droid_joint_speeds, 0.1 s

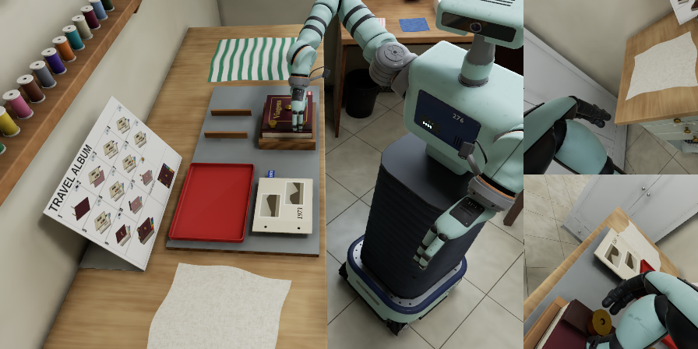R joints 90 124 -86 138 -81 47 155, 351 -321 1013, -1 0 -100, 76 65 0, 37, tips 13 14 105, 20 64 105, 5 64 105. L joints 104 83 -57 107 123 -108 85, 497 259 1205, 0 0 -100, -100 0 0, 81, tips 13 10 103, 18 -89 104, 3 -90 105. Torso joints 223. Base. Camera 903 391 1798, -32 -58 -75, -82 56 -8

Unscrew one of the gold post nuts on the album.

[0.00, 0.00, 0.00, 0.00, 0.00, 0.00, 0.00, 0.57, 0.000, 0.026, 0.000, 0.000, -0.026, 0.000, 0.000, -0.022, -0.002, 0.00, 0.00, 0.00, 0.00, 0.00, 0.00, 0.00, 0.00, 0.000, 0.000, 0.000, 0.000, 0.000, 0.000, 0.000, 0.000, 0.000, 0.000, 0.000, 0.000, 0.00]
